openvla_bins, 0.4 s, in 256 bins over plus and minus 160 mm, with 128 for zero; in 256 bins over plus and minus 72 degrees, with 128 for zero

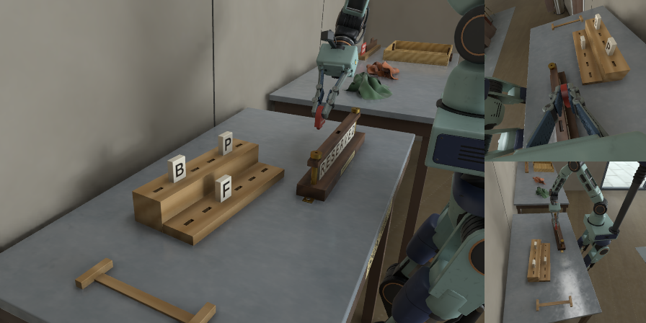R 201 -133 1082, -34 89 -31, -89 -20 41, 13. Base. Camera 1292, 1 -91 -41

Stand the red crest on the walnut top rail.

152 136 132 128 127 128 1 128 128 128
